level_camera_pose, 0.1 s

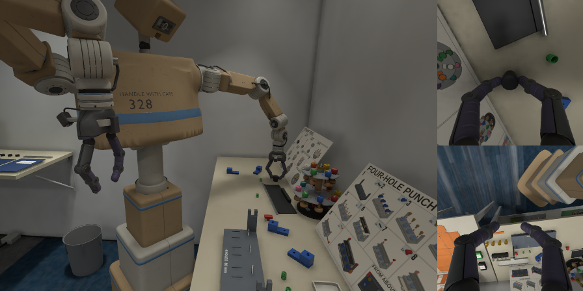R -231 194 440, 0 100 0, 23 0 97, 38, tips 0 -27 146, 0 27 147. L 322 483 1178, 0 100 0, -95 0 32, 28, tips 0 22 146, 0 -22 147. Base. Camera 1291, 0 26 97, 100 -1 0
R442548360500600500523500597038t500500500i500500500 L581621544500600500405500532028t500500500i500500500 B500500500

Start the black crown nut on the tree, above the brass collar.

Ri500501500 L581620544500600500405500532010t500487495i500519493
